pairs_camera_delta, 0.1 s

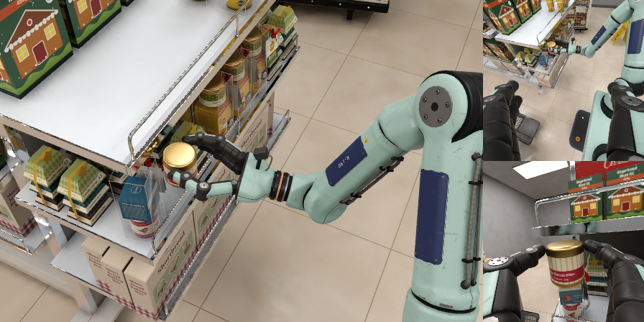R -110 1 1061, -97 -25 3, 19 -62 76, 89, tips 0 -44 177, 15 45 178, -15 90 178. L -64 211 526, 3 -15 99, 100 5 -3, 152, tips 0 92 177, 15 -91 178, -15 -91 178. Camera 1076, 0 -66 -75

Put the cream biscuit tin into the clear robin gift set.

R: position x=-32 y=-5 z=+5 rotation rx=-0.3 ry=+0.6 rz=-0.4 grip=-3 thumb thumb_x=+0 thumb_y=+2 thumb_z=+0 index index_x=+0 index_y=-3 index_z=+0 middle middle_x=+0 middle_y=+0 middle_z=+0 | L: position x=+0 y=+0 z=+0
